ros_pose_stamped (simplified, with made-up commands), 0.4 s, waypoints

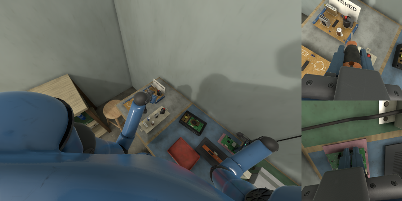R 389 -535 830, -1 0 -100, -85 53 0, 8. L 525 137 1027, 67 -12 -73, -17 -99 0, 33. Base. Camera 98 22 1622, 54 17 -83, 30 -95 0
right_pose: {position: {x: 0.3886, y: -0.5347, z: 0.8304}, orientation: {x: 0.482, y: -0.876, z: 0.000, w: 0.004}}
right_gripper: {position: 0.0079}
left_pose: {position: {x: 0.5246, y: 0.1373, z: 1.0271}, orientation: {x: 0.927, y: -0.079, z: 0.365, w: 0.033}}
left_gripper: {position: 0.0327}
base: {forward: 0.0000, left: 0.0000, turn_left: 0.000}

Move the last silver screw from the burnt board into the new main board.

right_pose: {position: {x: 0.3883, y: -0.5338, z: 0.8282}, orientation: {x: 0.482, y: -0.876, z: 0.000, w: 0.004}}
right_gripper: {position: 0.0229}
left_pose: {position: {x: 0.5246, y: 0.1374, z: 1.0273}, orientation: {x: 0.927, y: -0.079, z: 0.366, w: 0.033}}
left_gripper: {position: 0.0230}
